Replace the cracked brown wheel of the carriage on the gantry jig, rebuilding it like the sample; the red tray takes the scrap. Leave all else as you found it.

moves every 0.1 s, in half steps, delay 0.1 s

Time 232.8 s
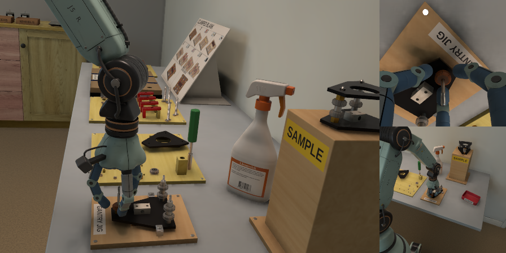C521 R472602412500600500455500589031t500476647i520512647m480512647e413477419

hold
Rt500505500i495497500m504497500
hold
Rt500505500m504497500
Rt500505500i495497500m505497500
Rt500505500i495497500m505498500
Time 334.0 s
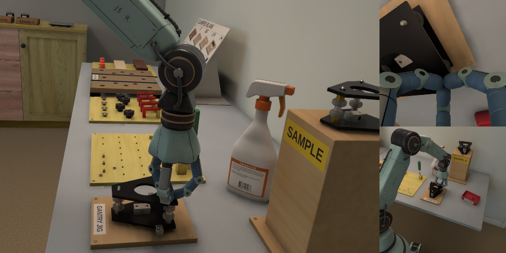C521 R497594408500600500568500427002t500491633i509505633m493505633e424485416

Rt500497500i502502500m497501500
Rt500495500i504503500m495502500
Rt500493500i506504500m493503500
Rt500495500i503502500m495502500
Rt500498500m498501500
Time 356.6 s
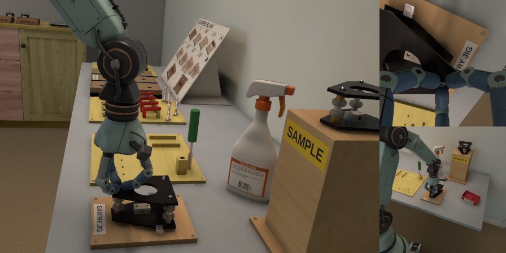C521 R472594412500600500400500492010t500487633i511506633m488506633e408473419

R500500500500436500500
R500498500500402500500
R500498500500386500500
R500500500500382500500
R500500500500384500500
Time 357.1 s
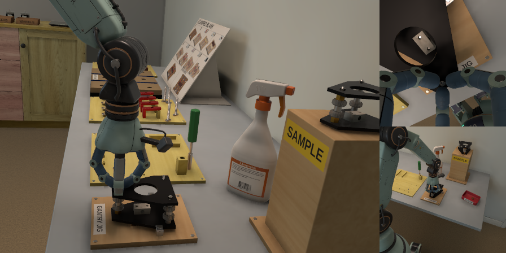C521 R472594412500600500428500431010t500487632i512507633m488506633e408473419

R500500500500384500500
R500500500500382500500
R500500500500382500500
R500500500500384500500
R500500500500382502500
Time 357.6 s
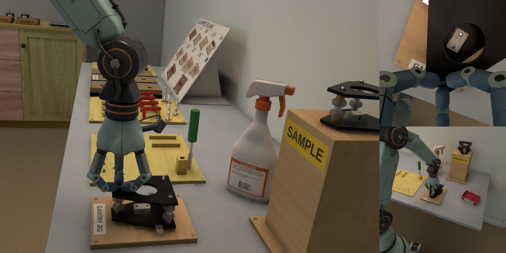C521 R472594412500600500530500405010t500487632i512507633m489506633e408473419

R500500500500382502500
R500500500500384500500
R500500500502384500500
R500500500500384500500
R502502500500382500500
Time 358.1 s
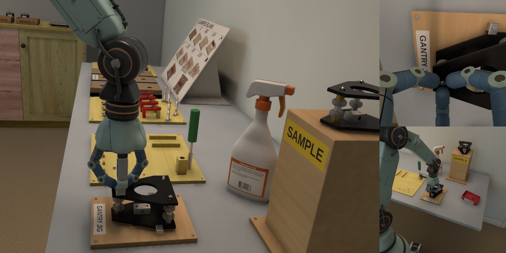C521 R472594412500600500599500484010t500487633i512507633m489506633e408473419

R500500500500384500500
R500500500500384500500
R500500500500390500500t500505500i495498500m504498500
R500500500500420500500
R500500500500460500500t500505500i495497500m504498500
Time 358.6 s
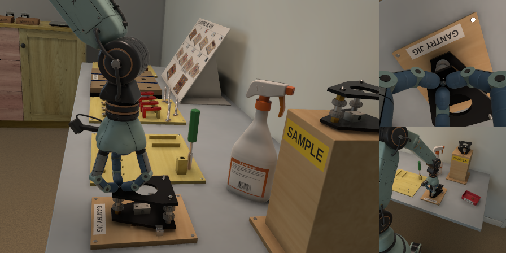C521 R472594412500600500559500580009t500488633i511506633m489506633e408473419

R500500500500494500500t500505500i500499500m505497500
R500500500500522500500t500501499i499499498m501499499
R500502500500564500500t500503497i494496495m505497496
R500504500500600500500i494497496
R500502500500614500500
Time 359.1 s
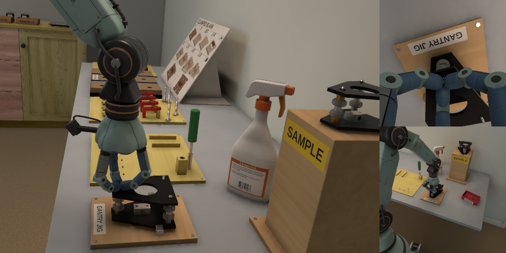C521 R472594412500600500564500577002t500491633i509505633m492505633e408473419

R500502500500618502500t500504498
R500502500500618502500t500504497i494497496m505498496
R500502500500616500500t500505497i493496496m506497496
R500502500500618500500i493496495m507497495
R500502500500618500500
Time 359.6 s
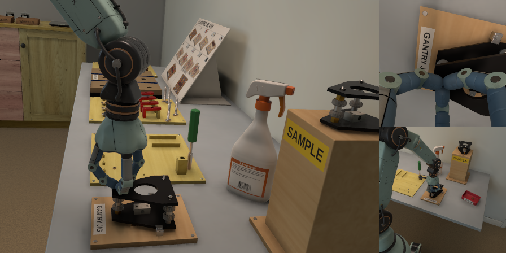C521 R472594412500600500598500479002t500491632i508505632m492504632e408473419

R500502500498616500500t500506495i491495494m509496493
R500502500498616500500
R500502498500616500500t500507495i490494493m510495492
R500502498500616498500
R500502500500618500500t500508494i489494492m511495491
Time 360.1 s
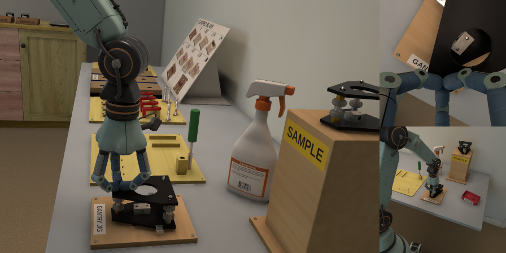C521 R472594412500600500525500403002t500491632i508505632m492504632e408473419

R500502500500616500500
R500502498500616500500
R500502498500618500500
R500502498500618500500
R500502498498610500500t500506496i492495495m509496494
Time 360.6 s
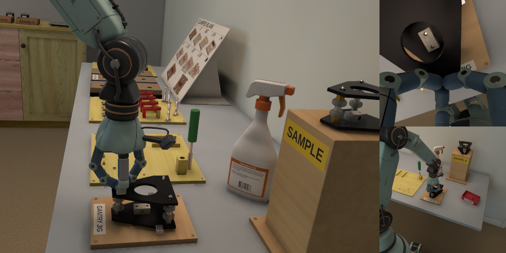C521 R472594412500600500424500435002t500491632i508505632m492504632e408473419

R500502498498580500500t500502498i497498498m503499498
R500502498500540500500t500499500i501501500m499501500
R500502498500506500500t500496500i503502500m497502500
R500502500500478500500m497502500
R500500500500438500500
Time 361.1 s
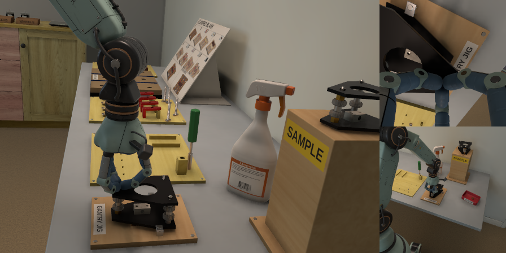C521 R472594412500600500401500488004t500490632i508505632m491504632e408473419

R500500500500402500500i502501500
R500500500500384500500
R500500500500382500500m500501500
R502500500500384500500
R502500500500384500500
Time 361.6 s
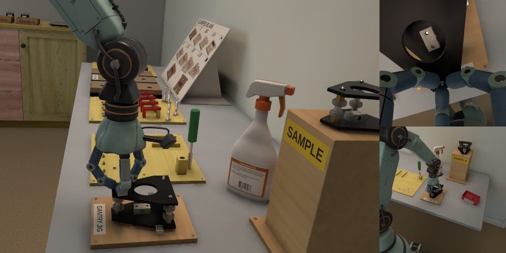C521 R472594412500600500445500416010t500487632i511507632m489506633e408473419

R500500500500382502500
R500500500500382502500
R500500500502384500500
R500500500502384500500
R500500500500384500500
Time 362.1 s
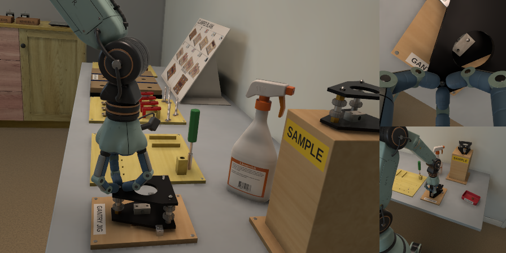C521 R472594412500600500550500414010t500487632i511507632m489507633e408474419

R500500500500382500500
R500500500500382500500
R500500500500382500500
R500500500500382500500
R500500500500384500500
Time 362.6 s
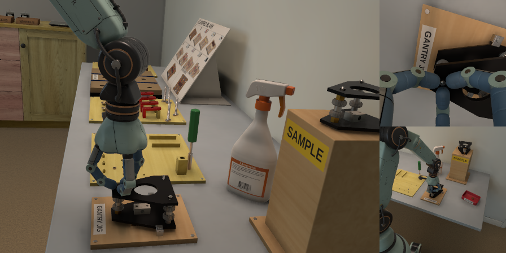C521 R472594412500600500600500507010t500487632i511507632m489507633e408474419

R500500500500382500500
R500500500500390500500t500505500i496497500m504498500
R500500500500422500500
R500500500500458500500t500505500m504497500
R500500500500482500500t500499500i499500500m504497500
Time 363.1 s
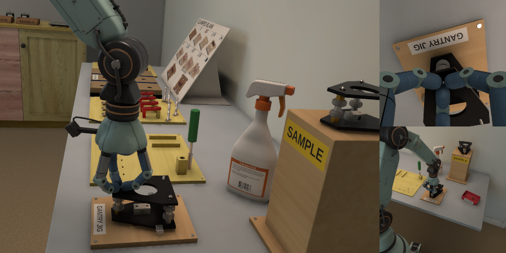C521 R472594412500600500550500587005t500490633i509505633m491505633e408474419

Rt500501499i498499499m502499499
Rt500504497i495497496m505498496
Rm504498496
R498500500500502500500
R500500500500512500500t500503498
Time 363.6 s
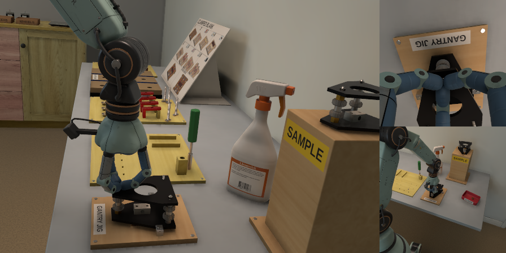C521 R472594412500600500543500590002t500491632i509505633m493504632e408473419

R500502500500528500500
R500502500500562500500t500504498i494496496m505497496
R500502500500598500500
R500502500500614500500t500505497i493496495m507496495
R500502500500616500500i492495494
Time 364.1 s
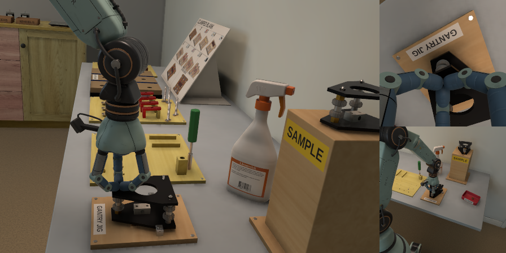C521 R472594412500600500579500562002t500491632i508505632m492505632e408473419

R500502500500618500500t500506496m508495494
R500502500500616500500i491494493m509495493
R502502500500616500500t500507495i490494493m509494493
R502502500500618500500t500508495i490494492m510494492
R502502500500618500500
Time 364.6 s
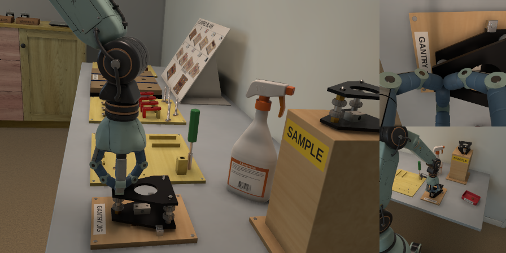C521 R471594412500600500591500458002t500491632i508505632m492504632e408473419

R502502500500616500500
R502502500500616500500
R502502498500616500500
R502502498500618500500
R502502498500618500500
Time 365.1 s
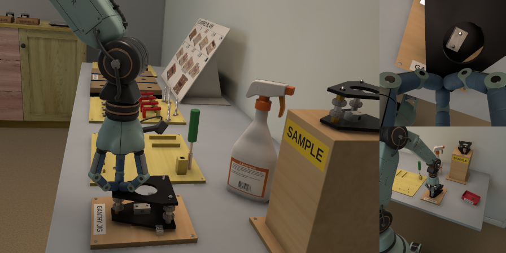C521 R471594412500600500503500400002t500491632i508505632m492504632e408474419

R502502498498618500500
R502502498498616500500
R500502498500618500500
R500502498500612498500t500506496i492495494m508496494
R500502498498578500500t500502498i497498498m503498498
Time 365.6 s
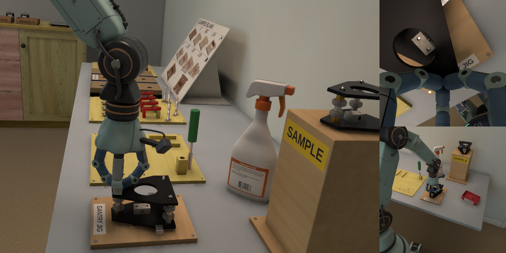C521 R472594412500600500411500454002t500491632i508505632m492504632e408473419

R500502498500540500500t500499500i501501500m499500500
R500502498500508500500t500497500i503502500m497502500
R500502498500480500500t500496500m497502500
R500500500500440500500
R500500500500406500500m498501500
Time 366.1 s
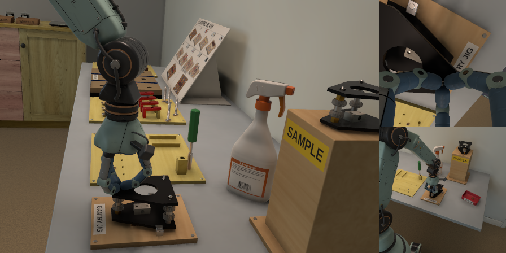C521 R472594412500600500402500482007t500489632i510506632m490505632e408473419

R500500500500392500500
R502500500500390500500
R500500500500390500500
R500500500500390500500
R500500500500390500500
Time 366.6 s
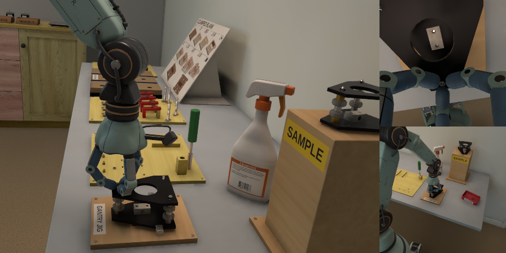C521 R472594412500600500460500408010t500487632i511507633m489506632e408473419

R500500500500390500500
R500500500500390500500
R500500500500392500500
R500500500500390502500
R500500500500388502500
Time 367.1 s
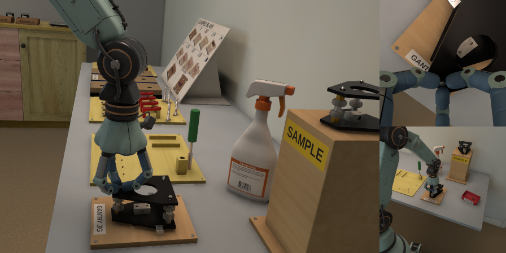C521 R472594412500600500559500419010t500487632i511507633m489506632e408473419

R500500500502388500500
R500500500502390500500
R500500500500392500500
R500500500500390500500
R500500500500388500500
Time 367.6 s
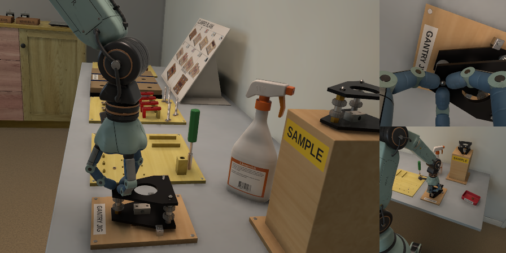C521 R472594412500600500599500511010t500487632i511507633m489506632e408474419

R500500500500388500500
R500500500500390500500
R500500500500390500500
R500500500500388500500
R500500500500390500500
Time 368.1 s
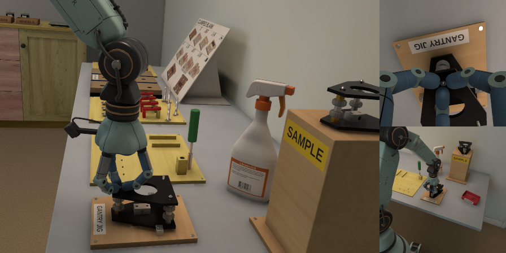C521 R472594412500600500540500592010t500487632i511507633m489506632e408474419

R500500500500390500500
R500500500500394500500t500505500i496497500m504498500
R500500500500424500500
R500500500500458500500i496497500m504498500
R500500500500482500500t500504500i496497500m504498500
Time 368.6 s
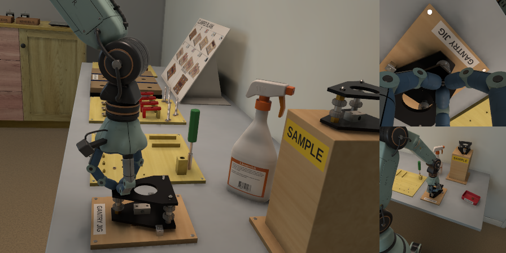C521 R472594412500600500449500586004t500491632i509505633m491505633e408474419

Rt500502498i496498497m504498497
Rt500502498i495497496m505498496
hold
hold
Rt500503498i495497496m505497496
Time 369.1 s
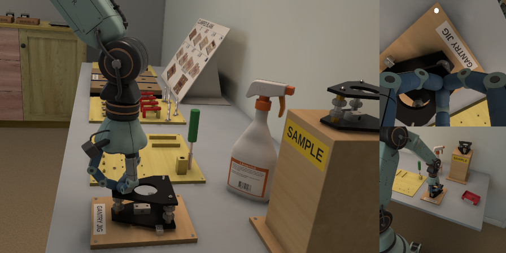C521 R472594412500600500443500582002t500491632i508505633m492505632e408474419

R500502500500516500500t500504497i494497495
R500502500500542500500i494496495m506497495
R500500500500560500500t500505497i493496495m507496495
R500500500500564500500i492495494m508496494
R500500500500566500500t500506496i492495493
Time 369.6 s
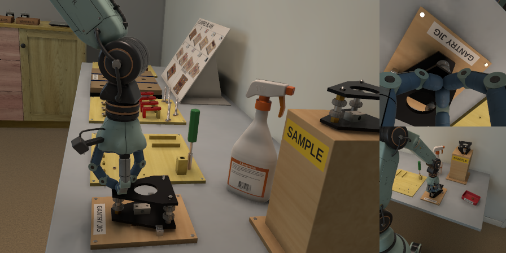C521 R472594412500600500473500596002t500491632i508505633m492505632e408474419

R500500500500566500500i491495493m509495493
R502500500500564500500t500507495i490494492m510495492
R502500500500564500500
R502500500500566500500t500508494i489493490m511494491
R502500500500566500500
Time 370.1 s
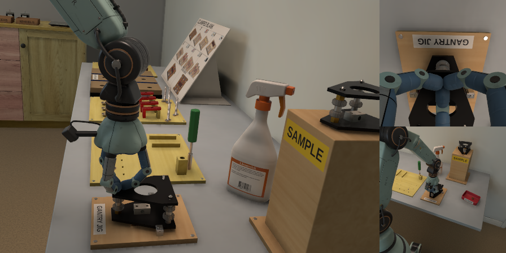C521 R471594412500600500534500594002t500491632i508505633m492505632e408474419

R502500500500566500500t500509493i488493489m512493490
R502500500500564500500
R502500498500566500500t500510493i486492488m514492489
R502500498500566500500
R502500500500566500500t500511492i485491487m515492488
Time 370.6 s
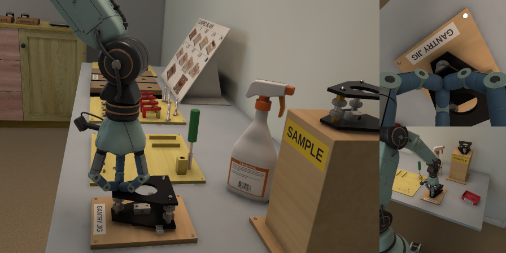C521 R471594412499600500583500556002t500491632i508505633m492505632e408474419

R502502498498564500500t500511491i485491486m515491486
R502502498498564500500t500512491i484491485m516491486
R502502498500566500500
R500502498500566498500t500513490i483490484m517490485
R500502498500564498500i482490483m518490484
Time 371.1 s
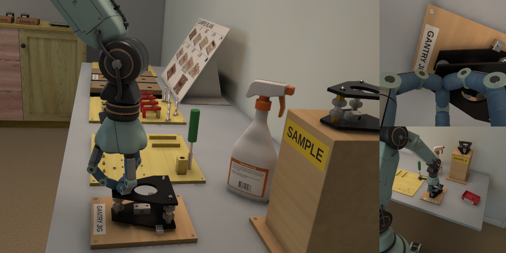C521 R472594412499600500600501497002t500491632i508504633m492504632e408474419

R502502498500566500500t500514489i482489482m518490483
R502502498500566500500
R500502498500562500500t500515488i481489481m519489482
R500500498500554500500i480488480m520489481
R500500498500550500500
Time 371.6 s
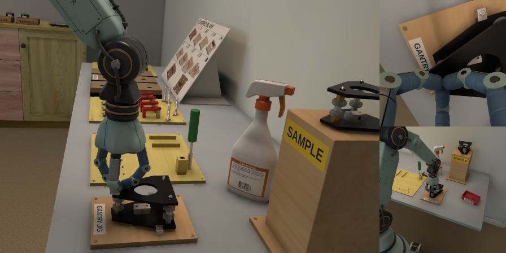C521 R472594412500600500581500441002t500491632i508504633m492504632e408473419

R500502498500550500500t500516486i479488478m521488479
R500502498500550500500
R500502498500550500500t500517486i478487477m522488478
R500500498500550500500
R500500498500550500500t500518484i477487475m523487476
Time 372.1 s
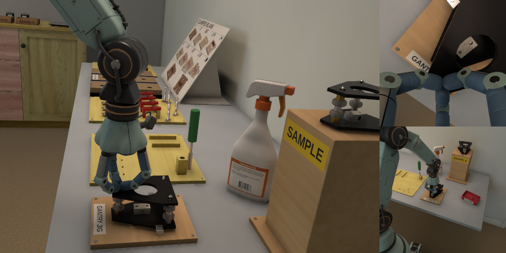C521 R472594412500600500544500410002t500492632i508504633m492504632e408474419

R500502498500550500500
R500502498500550500500i476486474m524487475
R500500498500550500500t500519483i476486473m524486474
R500502498500550500500
R500502498500542500500
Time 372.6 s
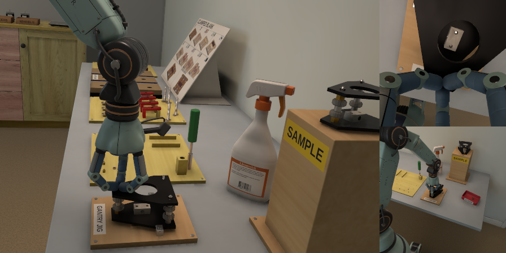C521 R472594412500600500498500400002t500492632i508504633m492504632e408473419

R500500500500498500500
hold
hold
hold
hold
R500500500500510500500
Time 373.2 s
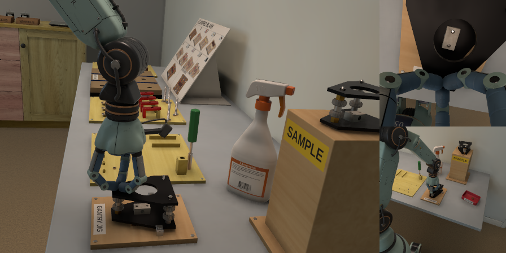C521 R472594412500600500494500400002t500492632i508505633m492504632e408473419

R500500500500520500500
R500500500500522500500
R500500500500524500500
R500500500500524500500
R500500500500524500500
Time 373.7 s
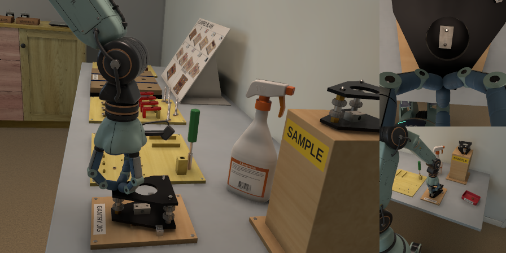C521 R472594412500600500476500403002t500491632i509504633m492505633e408473419

R500500500500524500500
R500500500500524500500t500515487i479489480m519488481
Rt500506496i491496494m507495494
R502502500500506500500t500499500i500501500m499500500
Rt500497500i502502500m497501500
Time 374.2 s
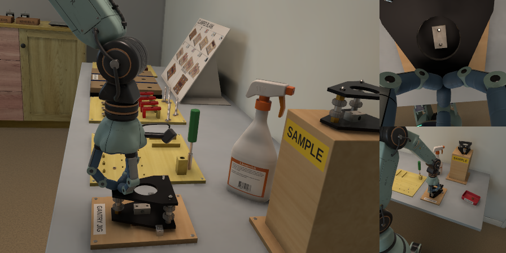C521 R472594412501600500460501408003t500491633i509504633m493506633e408473419

Rt500494500i504503500m495502500
R500500500t500494500i505503500m494502500
Ri503502500
Rm498501500
Ri500501500
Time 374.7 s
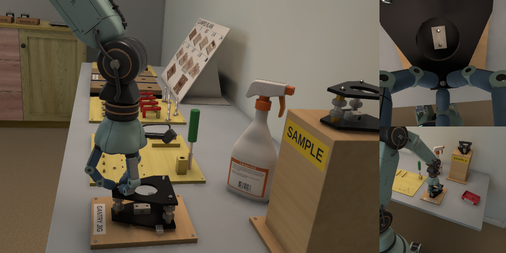C521 R472594412501600500459501409014t500485632i513507633m487508633e408473419

R500488500
R500478502500496500500
R495480520500476500500m500499500
R490488542500452502500
R487502565500430502500
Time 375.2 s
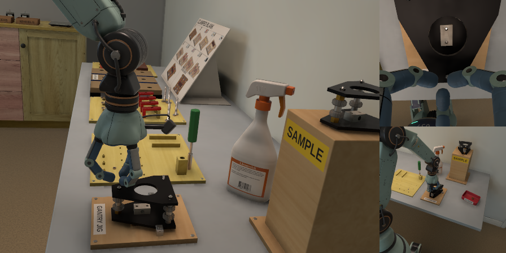C521 R471591415500600500472500404015t500485632i513508633m487508633e405472419

R483516579500414500500
R482524585500408500500
R482524587500406500500
R482524587502406500500
R482524585502408500500
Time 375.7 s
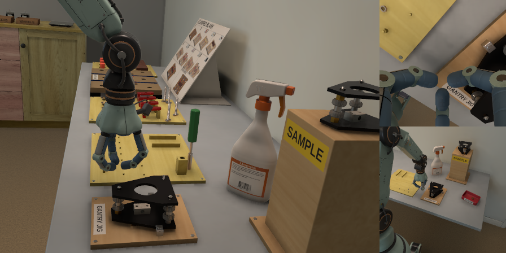C521 R466595437500600499552499414014t500485632i513508633m487507633e405472426

R482524585500406500500
R482524583502408500500
R483520575502416502500
R487516563502432502500
R490512546502450500500
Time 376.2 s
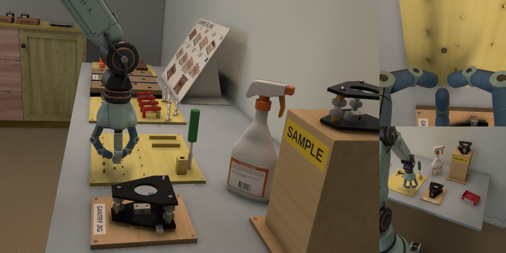C521 R461601459500600499598500481014t500485632i513508633m487507633e407475434

R493510528500468500500
R497504512500484500500
R500500504
hold
hold
R500512500500502500500
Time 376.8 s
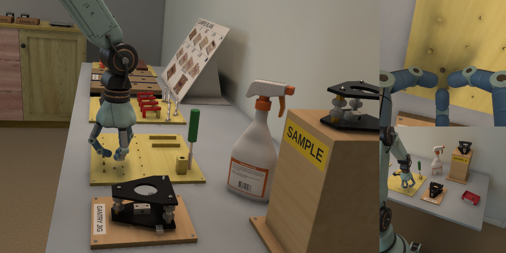C521 R460603465500600500600500502014t500485632i513508633m487507633e408477437

R500522498500504500500
R500528498500506500500
R500532500
R498528500502502500500
R498520500
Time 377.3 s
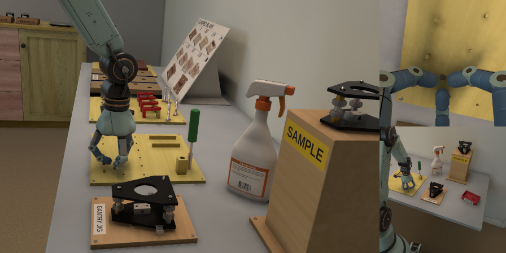C521 R460609465500600500600500499014t500485632i513508633m487507633e411480439

R500510498500500500500
hold
Rm500501500
Rt500505500i496498500m504498500
hold
Ri496498500m504498500
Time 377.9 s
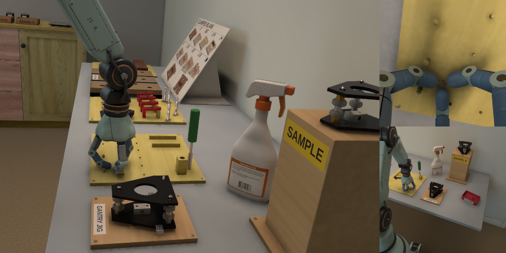C521 R460611465500600500600500499013t500485632i513507632m487507632e413481439

Rt500504500i496498500m504498500
Rt500504500i496498500m504498500
Rt500504500i496498500m504498500
Rt500501499i498499498m502499498
Rt500502497i496497496m504497496
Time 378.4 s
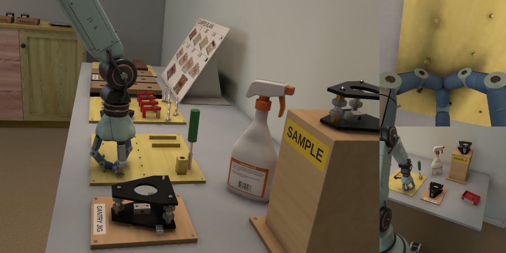C521 R460611465500600500600500499003t500491633i508505633m492505633e413481439

hold
Ri496498497m504498497
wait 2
R500494500t500502499
R500484500500498500500
R506470494500484500500
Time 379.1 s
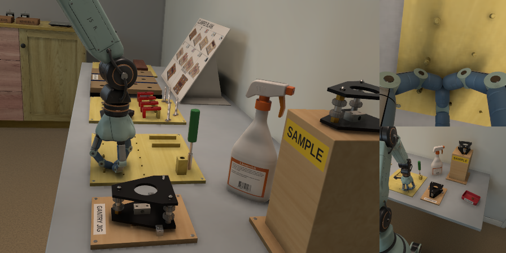C521 R460611465500600500600500499002t500491632i508504632m492504632e412480439

R513462485500468500500t500503498i495497496m505498496
R523468475500444500500t500504498m505497496
R531476465500424500500
R534480463500416500500
R534480461500412500500
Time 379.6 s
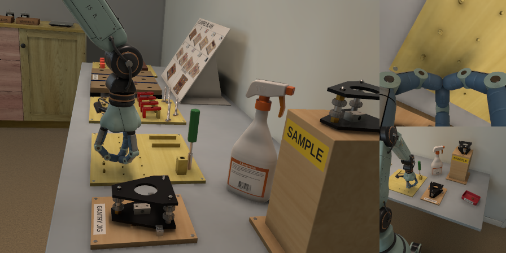C521 R464603459500600500592500539002t500491632i508504632m492504632e410477435

R534480461500410500500
R534482461500412500500
R534482461498412500500
R532480461498412500500
R534480463500412500500
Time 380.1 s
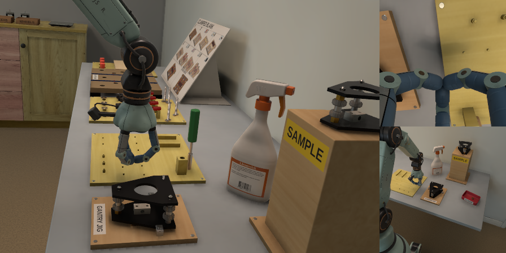C521 R474597448499600500533500594002t500491632i508504632m492504632e412478431

R534482461500412500500
R532482461500412500500
R534480463500412498500
R534480461500412498500
R532482461500414500500
